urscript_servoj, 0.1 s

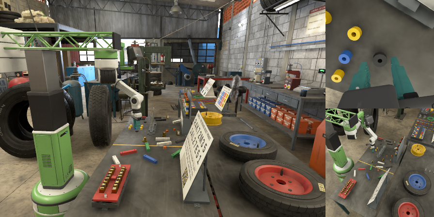R joints -114 88 128 122 -66 -59 -53, 464 251 45, 0 0 -100, 62 -79 0, 38. Torso joints 504. Base. Camera 749 -1230 588, -5 97 -25, 100 5 1
servoj([-1.9953, 1.5389, 2.2362, 2.1246, -1.1465, -1.0364, -0.9241])
rq_move(152)
set_torso([0.504])
set_base([0.000, 0.000, 0.0000])

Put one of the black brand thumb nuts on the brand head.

servoj([-1.9829, 1.5015, 2.2661, 2.0849, -1.1123, -1.0196, -0.9250])
set_base([0.000, 0.000, -0.0001])
